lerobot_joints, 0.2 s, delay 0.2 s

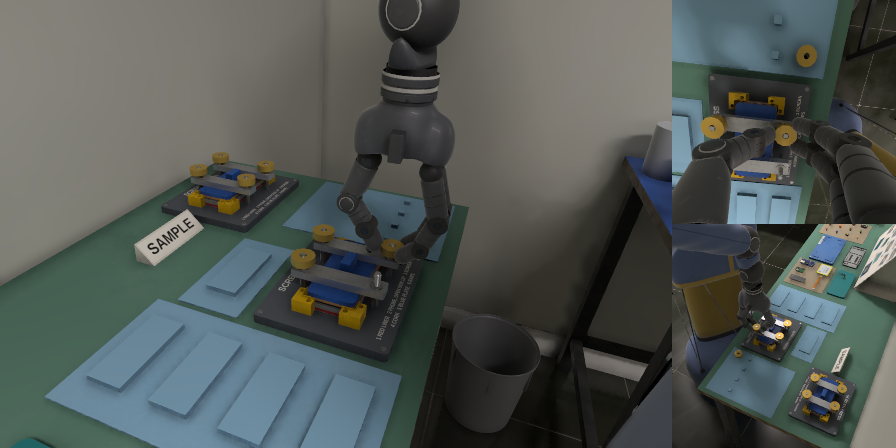R joints 123 11 -117 133 -54 12 -15, 480 43 869, -1 0 -100, -73 -68 0, 18, tips 0 -21 176, 15 19 178, -15 19 177. Torso joints 563. Camera 114 341 1157, 75 -44 -50, -49 -87 4
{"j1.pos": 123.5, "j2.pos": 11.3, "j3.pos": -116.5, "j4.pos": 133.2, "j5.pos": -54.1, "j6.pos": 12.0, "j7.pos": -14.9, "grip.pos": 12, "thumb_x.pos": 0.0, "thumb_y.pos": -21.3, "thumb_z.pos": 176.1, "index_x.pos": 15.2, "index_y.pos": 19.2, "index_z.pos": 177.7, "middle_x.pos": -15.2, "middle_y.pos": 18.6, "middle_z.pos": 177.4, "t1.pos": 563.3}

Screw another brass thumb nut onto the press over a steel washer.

{"j1.pos": 122.2, "j2.pos": 12.0, "j3.pos": -115.1, "j4.pos": 133.3, "j5.pos": -56.1, "j6.pos": 11.6, "j7.pos": 30.5, "grip.pos": 2, "thumb_x.pos": 0.0, "thumb_y.pos": -10.6, "thumb_z.pos": 172.1, "index_x.pos": 15.2, "index_y.pos": 11.5, "index_z.pos": 175.4, "middle_x.pos": -15.2, "middle_y.pos": 10.9, "middle_z.pos": 175.1, "t1.pos": 563.1}
